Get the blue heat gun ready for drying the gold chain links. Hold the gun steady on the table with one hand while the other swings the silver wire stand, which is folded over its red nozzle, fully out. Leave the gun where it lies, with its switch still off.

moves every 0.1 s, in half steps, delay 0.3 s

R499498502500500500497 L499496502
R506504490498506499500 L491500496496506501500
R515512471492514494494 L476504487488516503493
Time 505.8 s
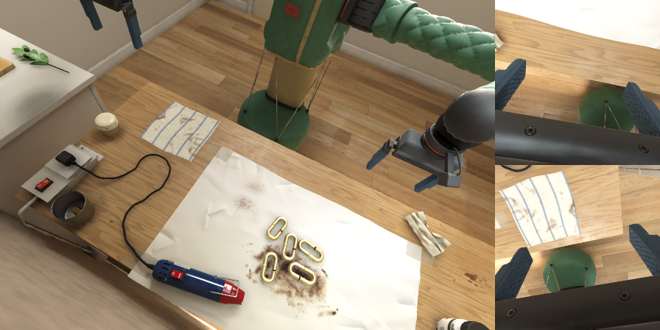C559 R433591390500600500411500546110e411556514 L605616318500600500411500546110e707580390

R525524450488520493500 L461510477482526502500
R533532434485526491495 L450514467480530503495
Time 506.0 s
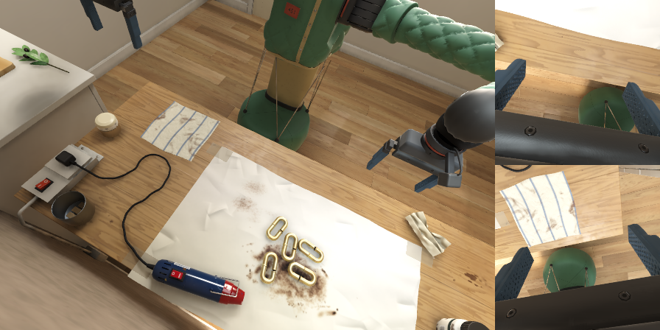C559 R433591390500600500411500546107e411556514 L604616318500600500411500546110e707580390

R540538422485526489500e519520437 L443518461480532503500
R543540415485526489494e525520434 L437520456479530505495
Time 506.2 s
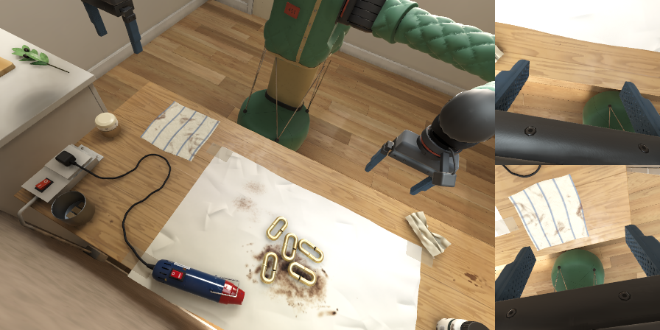C559 R436593386503600497414504551102e411557512 L602617316498600495415501552103e706580390

R544540413483526492500e526524430 L433520457479530505500e450506473
R542542413483526492494e528530429 L434518459478532503495e450508473
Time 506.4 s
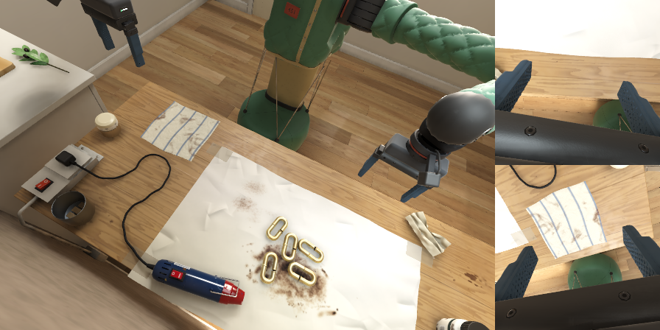C559 R440597377505599491420509559097e412559508 L596619312497599488422505562098e704581388

R542540411483526490500e529530429 L432518459478532503500e450510473
R541544409483528490494e533534426 L432522457479532505495e450518473
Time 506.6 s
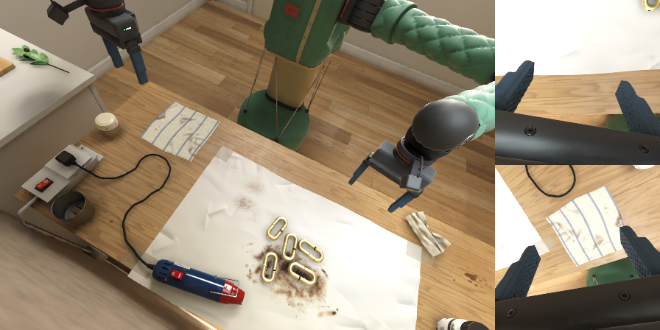C559 R444602368508599485427515566091e414560502 L589622307493598481429508570093e700581386

R542542411483528490500e535534425 L433520457479530505500e450518475
R541544409483528490495e539538424 L433522457479530505495e448520474
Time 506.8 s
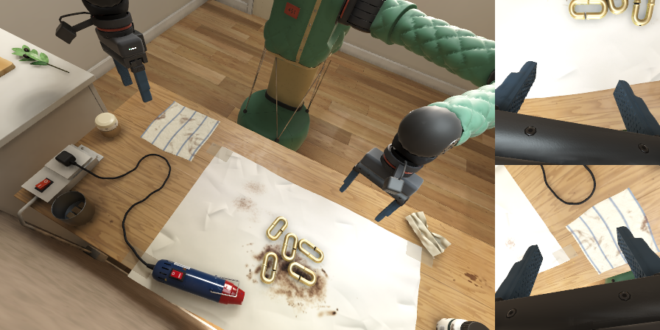C559 R449607358509597479434522572085e417562496 L582624302489596475438513577088e696581384

R539544410483526492500e543538423 L432522459478532503500
R537544410483526492494e545542423 L432522459476532504495
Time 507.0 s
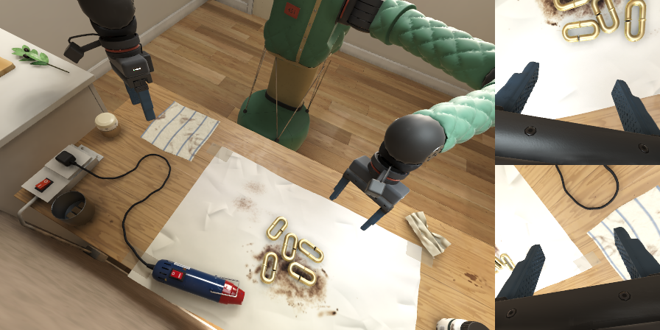C559 R453612348510596473443528577079e420565489 L575627297485594469447518583083e692582382

R535544411483526490500e547542424 L433524461479532505500
R535546409483528490494e553544423 L434524459479532505495
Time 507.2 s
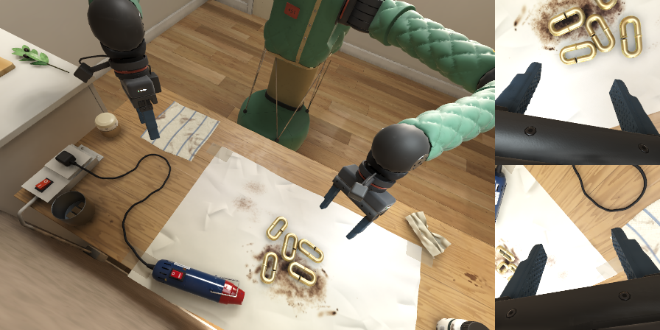C559 R457617338511594467452534581074e423568483 L567630292479591464456524587078e688584380

R533548409483528490500e557546424 L434526459479532505500
R533548409483528492496 L434524459477530506497
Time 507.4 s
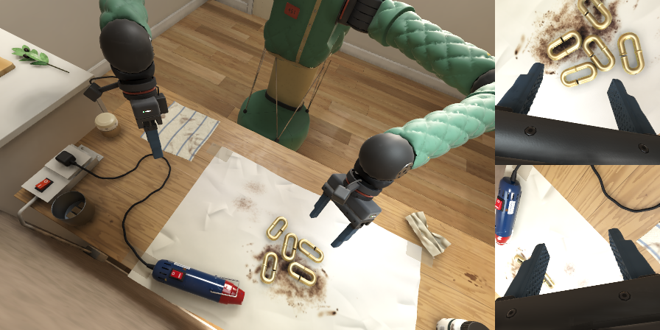C559 R461622328510591461461540583068e427571476 L560632287474588460466531589073e683586378

R529548412483526492500 L433526461479530505500
R528548413483526492500 L435526463479532505500
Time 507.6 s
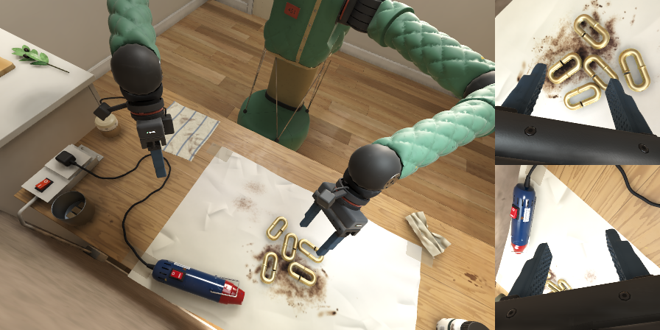C559 R465627318509589455471546584062e431574470 L553636283467584457477537590068e679588376

R523552412483528490500e578560423 L433528463479532505500
R521554410483528490500e587562420 L435532465479530505500
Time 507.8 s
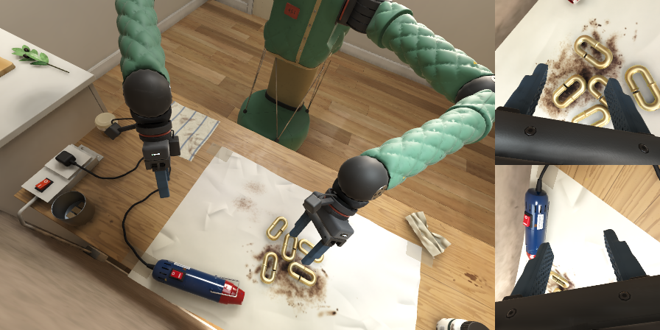C559 R469633308508586449481551584058e437577463 L546639278461580455486543589065e675591374

R514554418483528492500 L440532468479530505500
R508550426483526492500 L447530470478530503500
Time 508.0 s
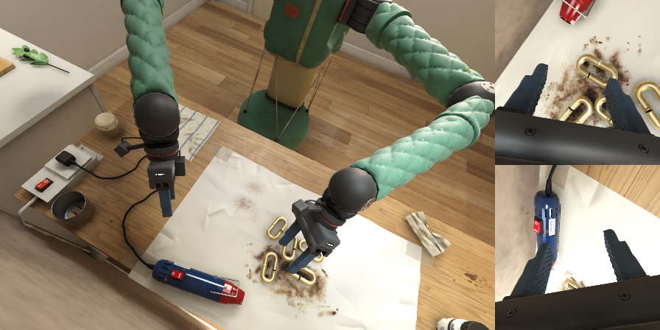C559 R472639299506583444491556582058e443582457 L539642274454576454496550587065e670595372

R501544440485526491500 L455524476478530503500
R497538453486524493500 L461520483481526505500e451548494
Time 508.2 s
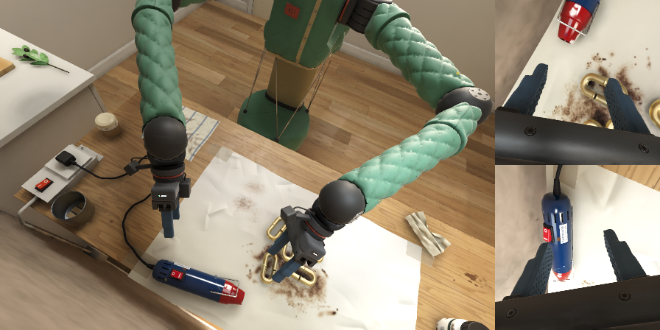C559 R474645289503579439502561579058e450586450 L532646270448572454505556583065e665599371

R493522473489516497500 L477512489486518503500
R496506493 L489502499
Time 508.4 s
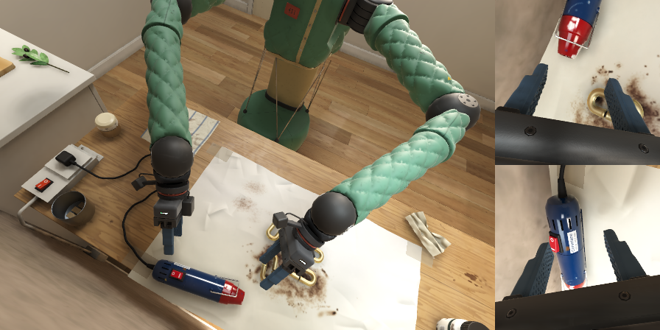C559 R475651281500576435511565576058e457591444 L527650266442568455513562577065e660603370

R497496505498502500500
hold
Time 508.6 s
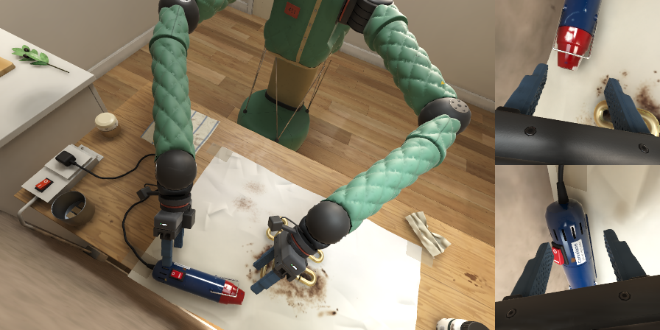C559 R474655276496573432519567572058e463595440 L523652264437564456519567571065e657607369

R501494504
hold
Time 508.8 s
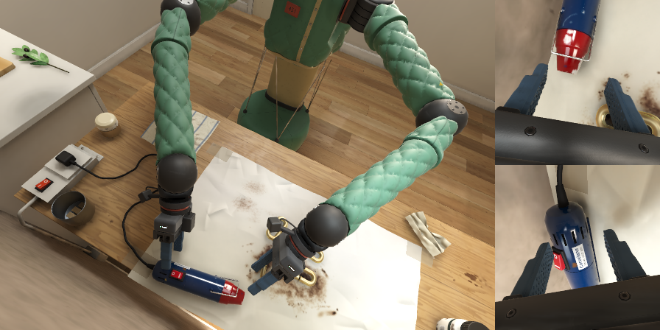C559 R474656275495572431520568570058e464596440 L522653264436564457520568570065e656609369

hold
L497492505
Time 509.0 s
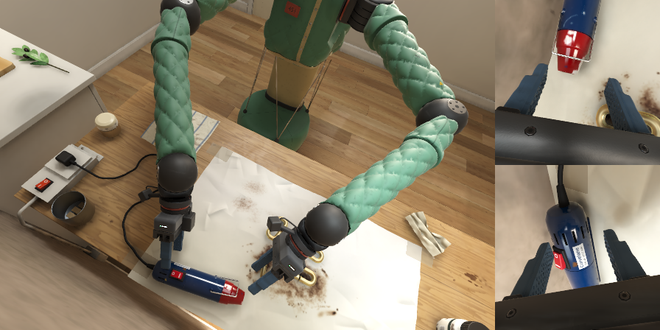C559 R474656275495572431520568570058e464596440 L523653264436563457520568570065e656608369

L498490507
hold
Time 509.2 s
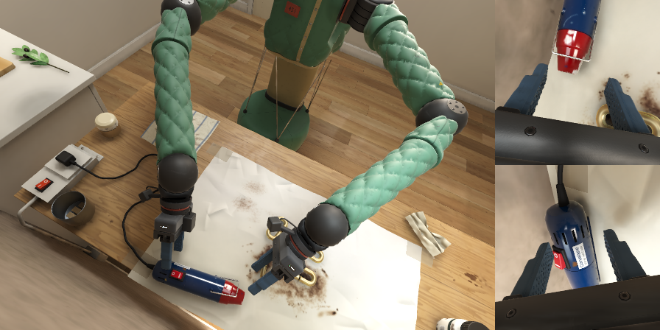C559 R474656275495572431520568570058e464596439 L523653264436563457520568570065e656609369

hold
hold
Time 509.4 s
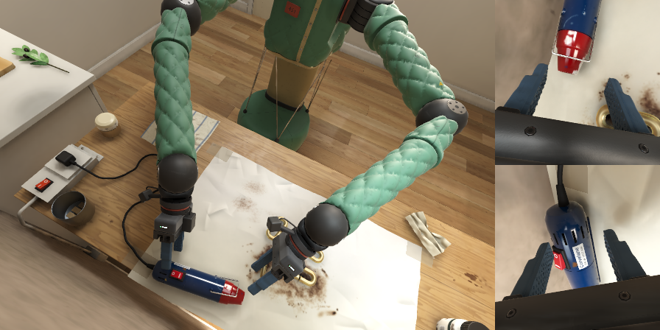C559 R474656275495572431520568570058e464596439 L522653264436563457520568570065e656608369

R494494493 L484496496
R488496484502500500500 L468498489
R489506482 L461508485
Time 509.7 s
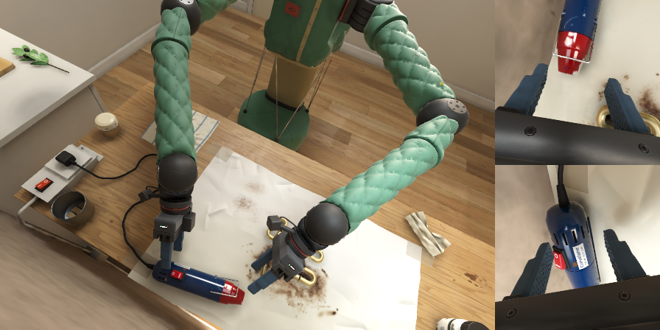C559 R474656275495572431520568570058e464596440 L522652264436563457520568570065e656608369

R492514485502500500500 L467518484500500500500
R496510493 L474520486
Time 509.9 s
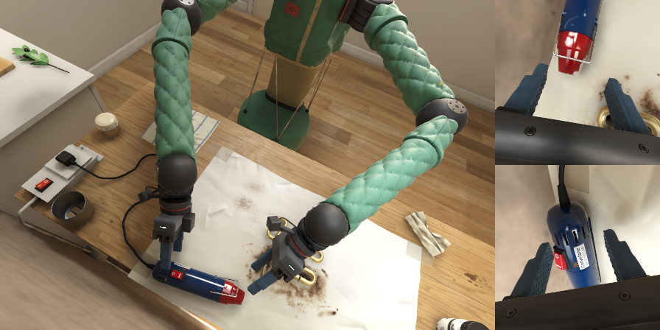C559 R473655274495572431520568570058e465597439 L521652264436563457520568570065e655609369

R500504498500500500460 L482514492
R497498503500500500460 L489504497
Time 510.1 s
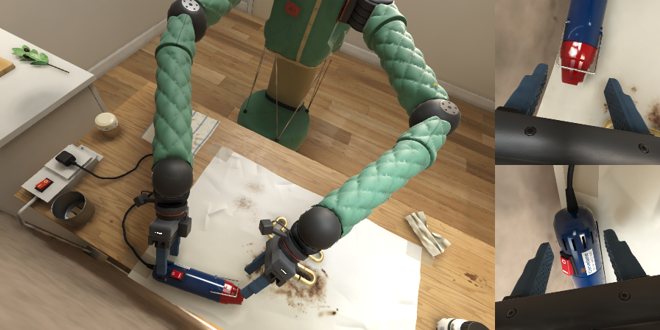C559 R472656272496573432520567571058e470600436 L517653262436564457520568570065e649610368

R501494506498500500460 L494498500
hold
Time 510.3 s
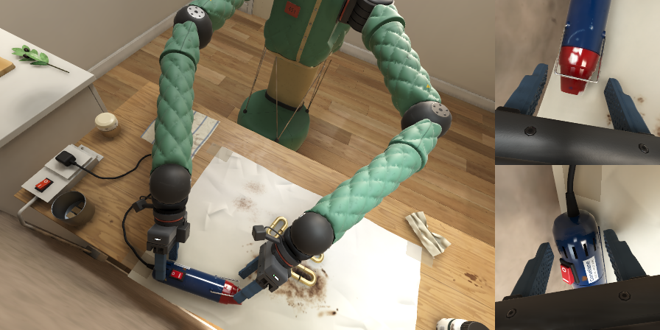C559 R471659270496574433520567572058e474603435 L514656260436564457520568571065e645612368

R502492508500500500490
R502494508500500500490
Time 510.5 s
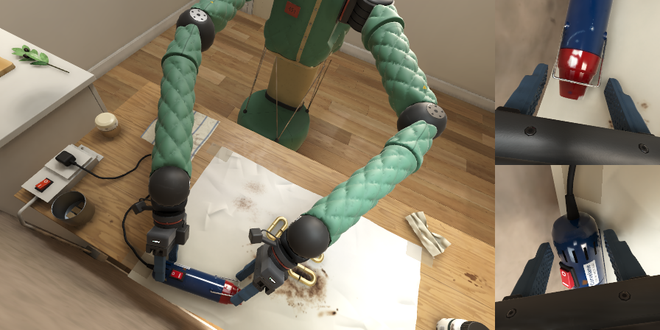C559 R471659269496574433520566572058e475604434 L513658259436564457520568571065e643613368

R502492508498500500490 L501494504500500500483
L499494504
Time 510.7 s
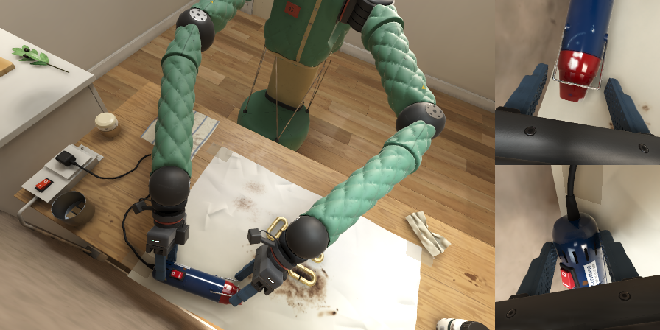C559 R471659269496574432520567572050e475604434 L512658259436563457520568570065e642613368

hold
R502494508500502500500
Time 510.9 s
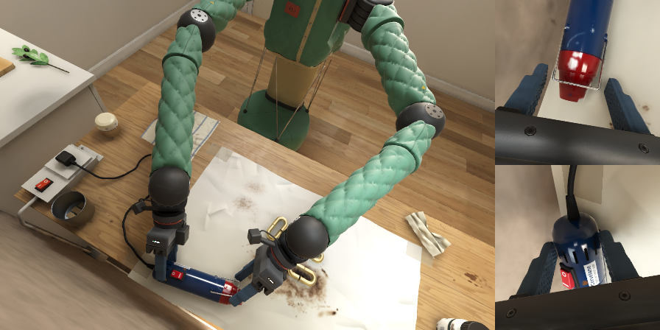C559 R471659269496574433520566572050e475604434 L513658259436563457520568570065e642613368

L499496504500500500493
hold
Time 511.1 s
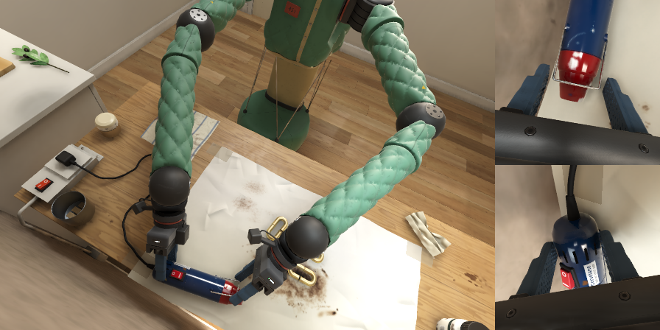C559 R471659269496574432520567572050e475604434 L513658259436563457520568571052e642613368

R502492508500500500500 L499496502500500500504
hold
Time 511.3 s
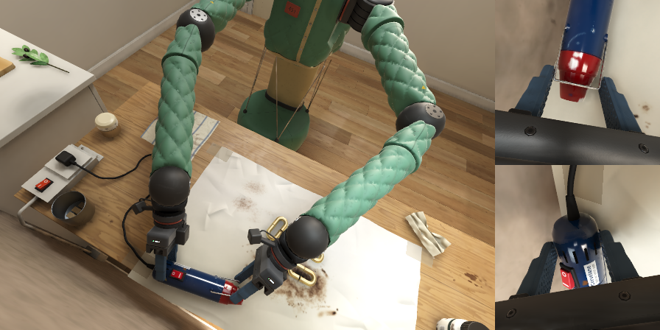C559 R471659269496574433520567572050e475604434 L513657259436564457520568571052e642613368

hold
R502494510
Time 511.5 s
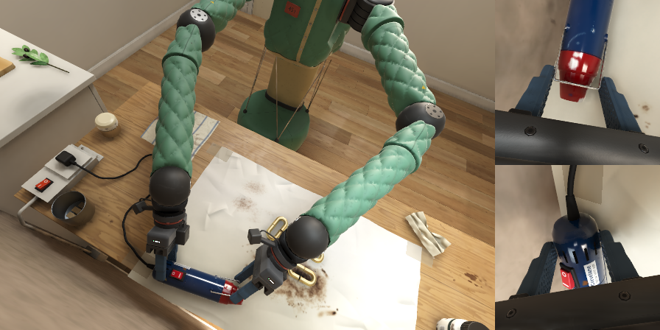C559 R471659269495574433520567572050e475604434 L513657259436564457520568571052e642613368

hold
hold
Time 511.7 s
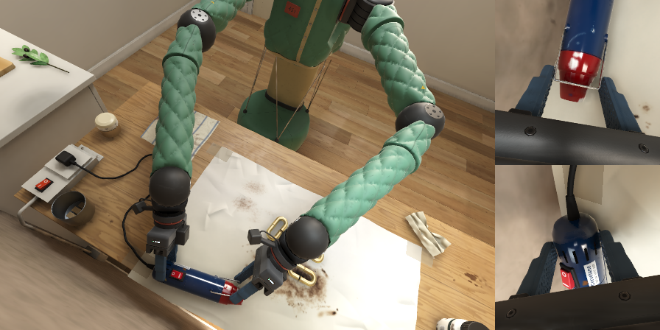C559 R471659269495574433520567572050e476604434 L512658259436564458520568571052e642613368

L500492506
R502496508 L500490510
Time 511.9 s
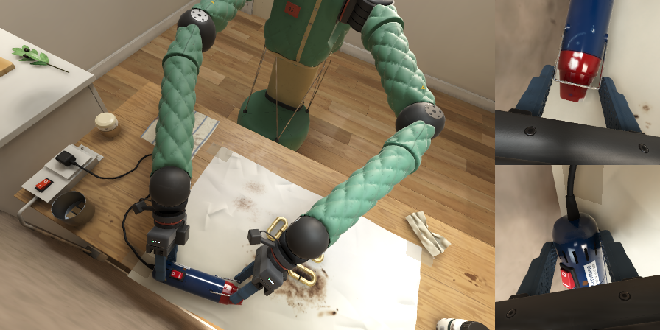C559 R471659269495574433520567572050e476604434 L512658259436564458520568571052e642613368

L498484515
L496480517
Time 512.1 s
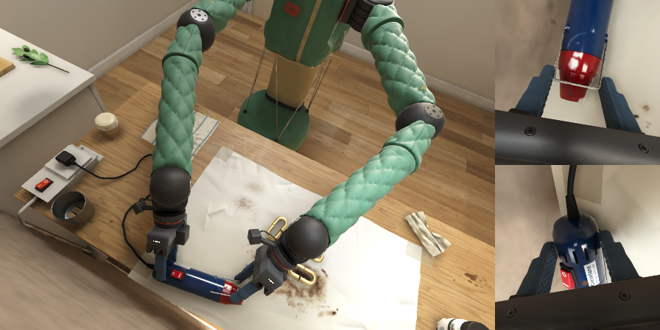C559 R471659269495574433521567572050e475604434 L512658259436564458520568571052e642613368

L493476522499504502500e485504498
L488474526499506504500
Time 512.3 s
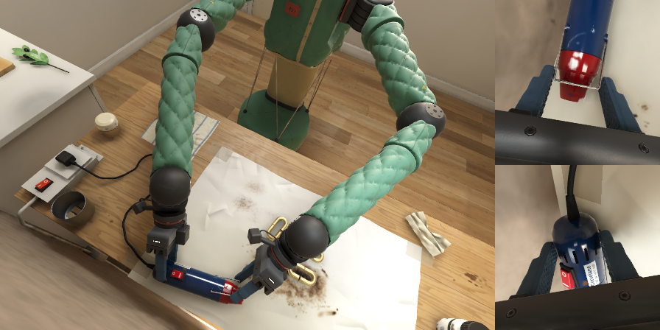C559 R471659269496574433520567572050e475604434 L513657259436564457520568571052e643612368

L483472529501506506500
L477474531502506508500
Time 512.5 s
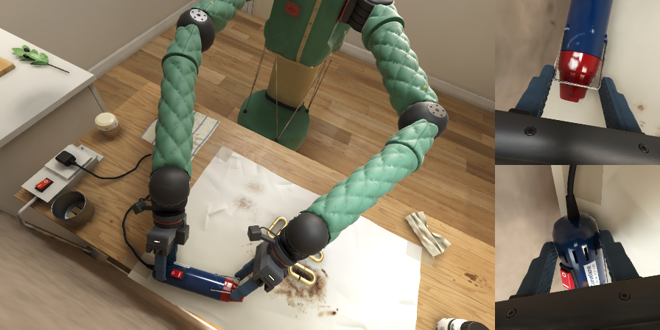C559 R471659269496574433520567572050e475604434 L513656260436564457520568571052e644611368

L470476530502506508500
L466480529502506508500
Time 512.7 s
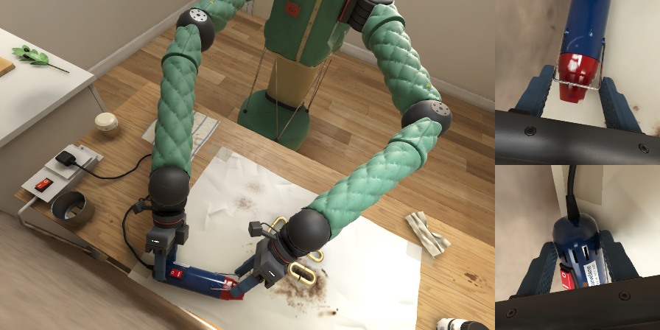C559 R470659269495574433521567572050e475604434 L512654262435563458521568570053e645610368

L463484524502506508500
L460488522501506506500
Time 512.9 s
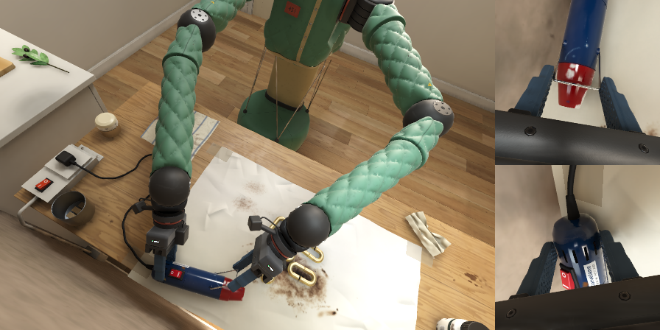C559 R470659269494574433521567572050e476604434 L510651265433562460520568571053e646610368

L459490518501506506500e452522500
L461494516501506506500e451524500
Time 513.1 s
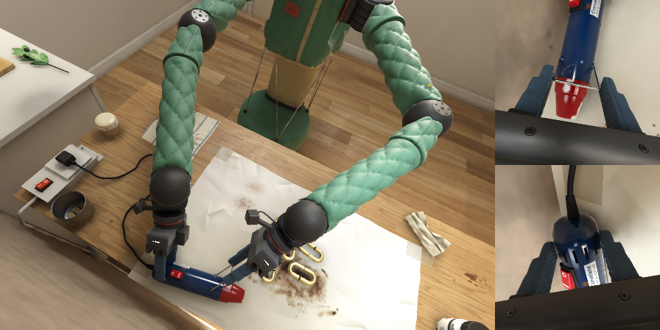C559 R471659269495574433521567572050e476604434 L507650268431561461520568571053e645610368

L464498511501506506500e449528501
L467500508501506506500
